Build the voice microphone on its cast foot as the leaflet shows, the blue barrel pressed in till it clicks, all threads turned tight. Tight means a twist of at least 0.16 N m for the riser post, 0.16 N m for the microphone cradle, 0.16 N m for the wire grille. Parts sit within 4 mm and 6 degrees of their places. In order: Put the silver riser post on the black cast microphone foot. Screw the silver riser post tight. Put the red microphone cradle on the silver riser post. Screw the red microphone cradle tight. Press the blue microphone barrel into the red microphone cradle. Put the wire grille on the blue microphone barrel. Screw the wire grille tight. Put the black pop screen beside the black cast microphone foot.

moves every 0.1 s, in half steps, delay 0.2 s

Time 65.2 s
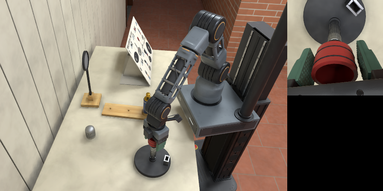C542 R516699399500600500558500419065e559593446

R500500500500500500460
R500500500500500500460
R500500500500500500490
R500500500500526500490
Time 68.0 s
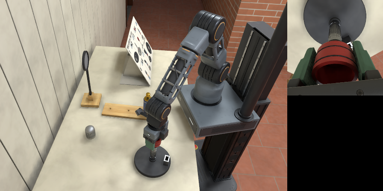C542 R516699399500600501569499572054e559593445

R500500500500610500500
R500500500500610500500
R500500500500612500500
R500500500500586500500
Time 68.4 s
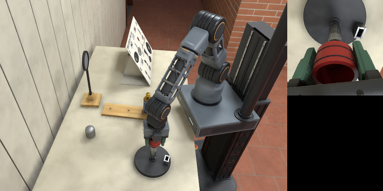C542 R516699399500600501600500498054e559593445

R500500500500542500500
hold
hold
R500500500500500500511
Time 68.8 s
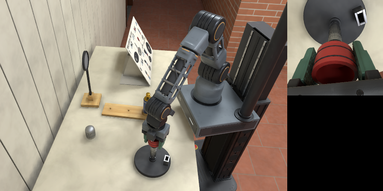C542 R516699399500600500586500450054e559593445

hold
hold
hold
R500500500500492500500
R499498502500452500500
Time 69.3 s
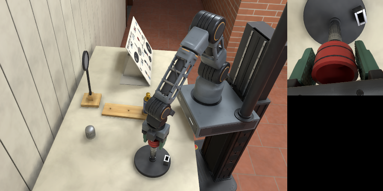C542 R516699399500600500586500450064e559593445

R499498502500412500500
R500500500499394502500
R500500500500390500500
R500500500500388500500
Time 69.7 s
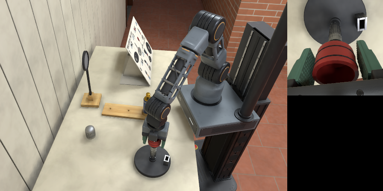C542 R516699399500600501598500482065e559593445

R500500500500388500500
R502500501500390500500
R500500500500390500500
R500500500500390500500
